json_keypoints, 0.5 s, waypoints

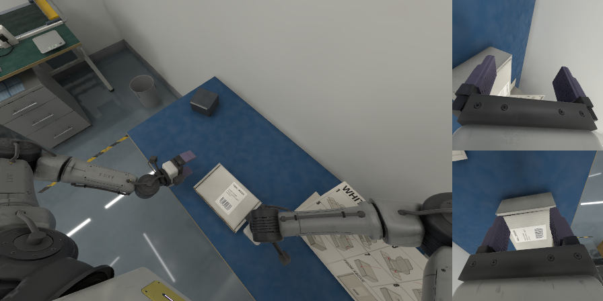R 287 -46 170, 3 0 -100, -96 27 -3, 66. L 367 280 160, 88 -29 -37, 35 -11 93, 94. Base. Camera 213 29 819, 37 21 -90, 48 -88 0
{"right": {"points": [283.1, -46.0, 289.6, 328.1, -57.6, 170.9, 245.4, -34.4, 168.4]}, "left": {"points": [261.1, 315.4, 204.4, 386.9, 273.7, 213.0, 346.8, 286.7, 107.1]}, "base": [0.0, 0.0, 0.000]}

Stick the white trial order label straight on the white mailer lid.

{"right": {"points": [281.4, -59.5, 294.2, 339.8, -75.3, 175.9, 230.1, -44.6, 172.6]}, "left": {"points": [261.2, 315.8, 204.4, 387.1, 274.2, 212.9, 346.9, 287.2, 107.0]}, "base": [-0.1, -0.1, 0.000]}
